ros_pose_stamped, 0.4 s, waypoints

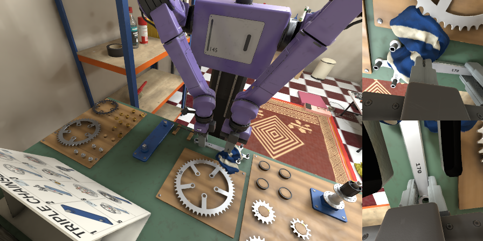R 342 11 10, -1 15 -99, 100 3 0, 21. L 359 118 45, 1 0 -100, 1 -100 0, 3. Base. Camera 840 99 546, -70 -28 -65, -43 90 8
right_pose: {position: {x: 0.3417, y: 0.0112, z: 0.0104}, orientation: {x: -0.693, y: -0.717, z: -0.053, w: 0.055}}
right_gripper: {position: 0.0210}
left_pose: {position: {x: 0.3591, y: 0.1179, z: 0.0454}, orientation: {x: -1.000, y: -0.003, z: -0.004, w: 0.001}}
left_gripper: {position: 0.0028}
base: {forward: 0.0000, left: 0.0000, turn_left: 0.000}

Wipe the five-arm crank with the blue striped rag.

right_pose: {position: {x: 0.3424, y: 0.0113, z: 0.0105}, orientation: {x: -0.693, y: -0.717, z: -0.054, w: 0.054}}
right_gripper: {position: 0.0003}
left_pose: {position: {x: 0.3589, y: 0.1178, z: 0.0438}, orientation: {x: -1.000, y: -0.003, z: -0.003, w: 0.001}}
left_gripper: {position: 0.0051}
